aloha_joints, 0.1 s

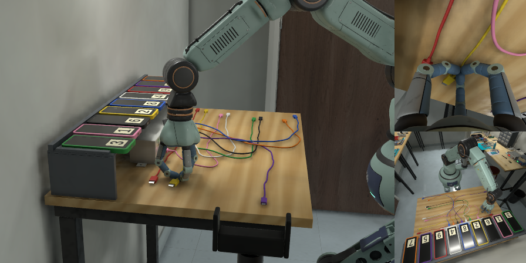R joints -22 43 77 -1 50 -160, 530 234 1, 0 5 -100, -100 -3 0, 2, tips 0 -9 134, 8 5 134, -8 5 134. Torso joints 198. Base. Camera 321 1302 474, 15 -94 -31, -99 -16 1
[-0.378, 0.742, 1.345, -0.023, 0.871, -2.789, 0.02, 0.000, -0.009, 0.134, 0.008, 0.005, 0.134, -0.008, 0.005, 0.134, 0.198, 0.000, 0.000, 0.000]

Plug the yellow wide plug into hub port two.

[-0.378, 0.748, 1.344, -0.021, 0.869, -2.790, 0.00, 0.000, -0.001, 0.128, -0.001, 0.000, 0.126, 0.002, -0.001, 0.126, 0.198, 0.000, 0.000, 0.000]
